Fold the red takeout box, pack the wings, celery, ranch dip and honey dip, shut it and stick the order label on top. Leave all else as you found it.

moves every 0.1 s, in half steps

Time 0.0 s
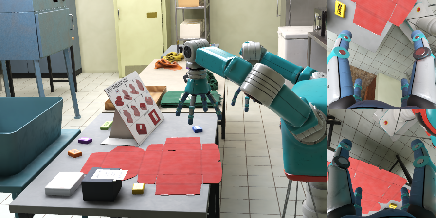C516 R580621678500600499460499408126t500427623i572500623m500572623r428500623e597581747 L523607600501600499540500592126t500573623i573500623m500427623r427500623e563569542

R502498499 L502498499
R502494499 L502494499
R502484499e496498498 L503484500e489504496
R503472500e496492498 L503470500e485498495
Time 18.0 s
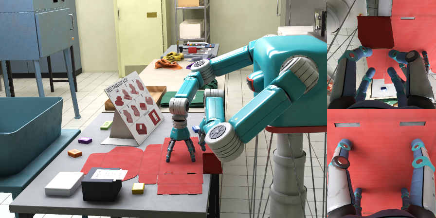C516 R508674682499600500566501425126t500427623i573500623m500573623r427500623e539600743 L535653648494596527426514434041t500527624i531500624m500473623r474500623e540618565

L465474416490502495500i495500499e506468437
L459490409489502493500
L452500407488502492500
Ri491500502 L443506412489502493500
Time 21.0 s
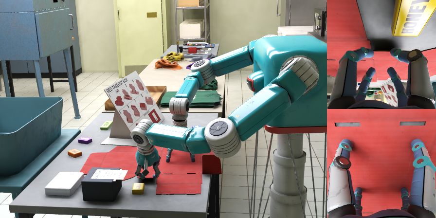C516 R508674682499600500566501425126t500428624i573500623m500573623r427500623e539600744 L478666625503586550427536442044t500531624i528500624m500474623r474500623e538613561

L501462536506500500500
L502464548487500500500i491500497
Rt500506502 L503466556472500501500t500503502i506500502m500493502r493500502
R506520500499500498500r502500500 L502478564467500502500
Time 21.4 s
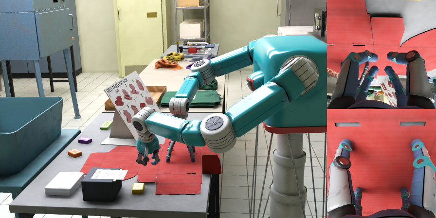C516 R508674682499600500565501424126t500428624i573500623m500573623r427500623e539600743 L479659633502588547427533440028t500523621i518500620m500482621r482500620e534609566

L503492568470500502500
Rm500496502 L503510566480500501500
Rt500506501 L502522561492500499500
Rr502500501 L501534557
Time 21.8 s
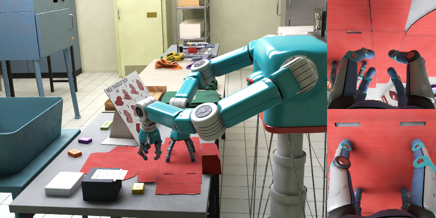C516 R508674682499600500565501424126t500428623i573500623m500573623r427500623e539600743 L480660649501596529427521435040t500527623i526500623m500474623r474500623e529606581

L502544551
L502552543
L502552533
Ri491500502 L501534517
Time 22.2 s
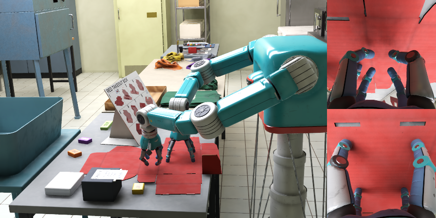C516 R508674682500600500565500424126t500427623i573500623m500573623r427500623e539600743 L480671658502596529426521436040t500527623i526500623m500474623r474500623e530609593

hold
Rt500506503
hold
Rr502500502
Ri492500503
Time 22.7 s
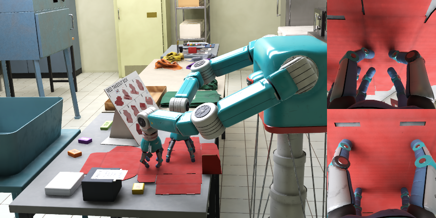C516 R508674682499600500565501424126t500428623i572500623m500573623r427500623e539600743 L480672659501596529426521435040t500527623i526500623m500474623r474500623e531610594

L497500500
Rr503500501
Ri493500504
Rm500496501
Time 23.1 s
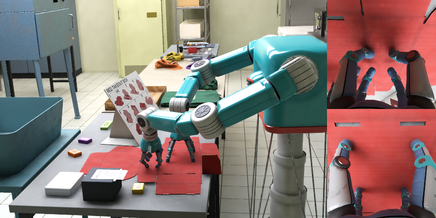C516 R508674682499600500565501424126t500428623i572500623m500573623r427500624e539600743 L480673659501596529427521435040t500527623i526500623m500474623r474500623e531610594

hold
Rt500505502
Ri493500502r502500500 L497482497
L496450493500502500500
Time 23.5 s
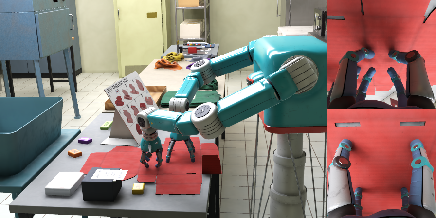C516 R508674682500600500565501424126t500428624i572500624m500572623r427500623e539600743 L480671659501596529426521435040t500527623i526500623m500474623r474500623e530609594

Rt500505501 L495428488
Ri494500502r503500501 L497422487500502500500
L502430475497502500500
Rm500497501 L508444451494502500500e493474446
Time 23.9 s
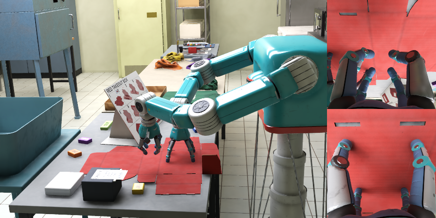C516 R508674682500600500565500424126t500427623i572500623m500572623r427500623e539600743 L480656655502596528425520436040t500527623i526500623m500474623r474500623e528604587

Rt500505502 L514462427493500501500
Ri494500502 L523484410492500499500
Rm500497502 L529498402490500498500
Rr503500502 L529502402489500499500
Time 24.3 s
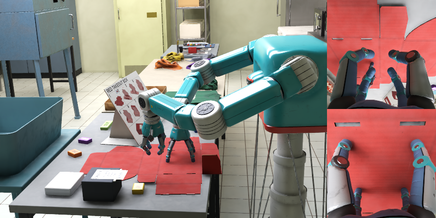C516 R508674682500600500565501424126t500427623i572500623m500573623r427500623e539600743 L484651636501598522425516435040t500527623i526500623m500474623r474500623e530602569

L532512405490500501500
L538526409493500501500
L542540414
Ri495500502m500497501 L544550423497502500500
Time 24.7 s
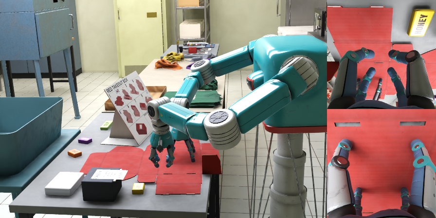C516 R508674682499600500565500424126t500427623i572500623m500573624r427500623e539600743 L493657616501599517425512435040t500527623i526500623m500474623r474500623e538604551

L546554424
L547554426499500498500
L539552441
Rr503500501 L521550466499500498500
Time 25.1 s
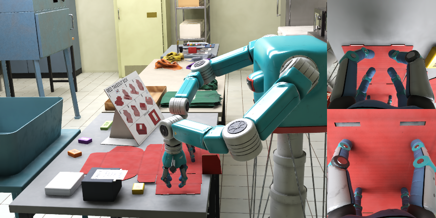C516 R508674682499600500565501424126t500428623i572500623m500573623r427500623e539600743 L503669600501599516425511435040t500527623i526500623m500474623r474500623e550607539

Rt500504502 L508542488
L504528505
L500512516
L501506520
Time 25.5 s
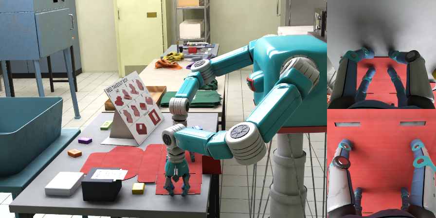C516 R508674682499600500565501424126t500428623i572500623m500573623r427500623e539600743 L504674600501599515425511435039t500526623i526500623m500474623r474500623e551610539

L500506518
L502506512i501500501
hold
Lt500502501i499500501
Ri496500502
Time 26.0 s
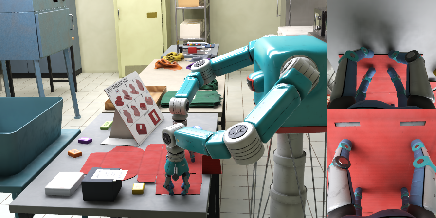C516 R508674682499600500565501424126t500427623i572500623m500573623r427500623e539600743 L504675601501599514425510435039t500526623i528500623m500474623r474500623e550610540

Rt500503501
Rm500498501 L505502509
Ri496500501 L505498509504498499500i498500501
L505494506507498499500
L504492505514500498500t500501500
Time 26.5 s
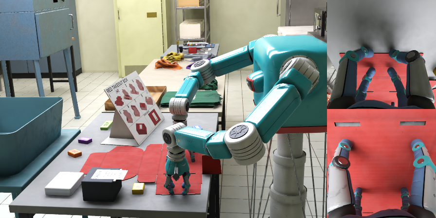C516 R508674682499600500565501424126t500427623i573500623m500573623r427500623e539600743 L504674602501599517425512435041t500528624i529500624m500474623r474500623e551610540

Rm500498500 L501488504521500497500t500500499
Rt500503501 L501486502527498498500i495500499
L500484500530498498500t500499500i494500498
L500486500533500498500i492500498
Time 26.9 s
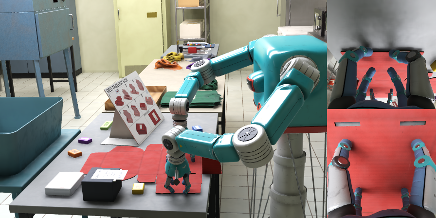C516 R508674682499600500565501424126t500427623i573500623m500573623r427500623e539600743 L505671601503593536425526439040t500527623i531500625m500474623r474500623e555610535

Rr503500501 L498486501533500498500i491500497
L498488501534500497500
Rm500497502 L498486501536500499500i490500497
L498486504531498500500i489500497
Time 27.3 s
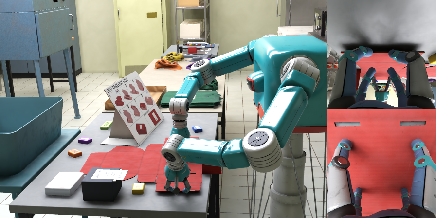C516 R508674682499600500565501424126t500427623i573500623m500573623r427500623e539600743 L505669600504582557426540447040t500527623i531500624m500474623r474500623e561612532

Ri495500502 L498486507523498499500i488500497
L499480514516500500500i488500496
L498468523i487500496
L499458530i486500496
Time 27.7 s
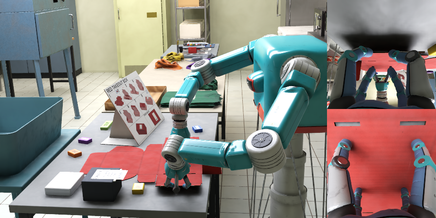C516 R508674681499600500565500424126t500427623i573500623m500573623r427500623e539600744 L505665601504578563426545450040t500527623i531500623m500474623r474500623e563613531

L499456533
Rm500498501 L499458533500498500500i490500498e484484500
L499460527496498498500i503500501e482478500
L502460530492500499500i507500502
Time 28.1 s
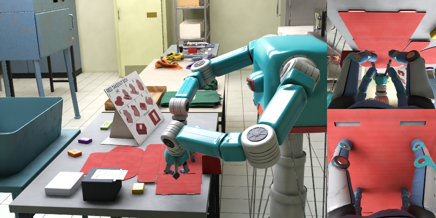C516 R508674682499600500565500424126t500427623i573500623m500573623r427500623e539600743 L505655608504579562426544449040t500527623i521500621m500474623r474500623e560609531

Ri495500503 L503458537488500502500i507500502
Rt500504502 L502456546487500500500
Rr502500501 L501456554484500500500
L502460561487500500500
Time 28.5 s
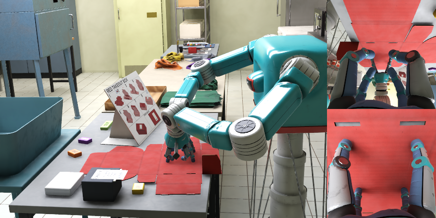C516 R508674681500600500565501424126t500427623i573500624m500573623r427500623e539600743 L505647617503584554426538445040t500527623i526500623m500474623r474500623e552605535

L502466564493500501500
Ri495500501 L505474567492500499500
L504480570487500500500
Rt500503501 L503488568487500500500
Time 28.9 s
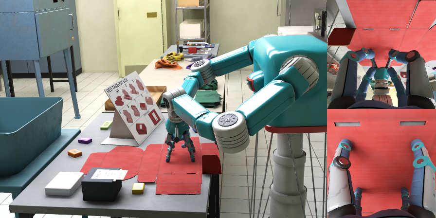C516 R508674682499600500565501424126t500427623i573500623m500573623r427500623e539600743 L506641633503589546426533441040t500527623i526500623m500474623r474500623e542603545

L502494561487500500500
L502498548490500501500
L500502531493500501500
L501504520
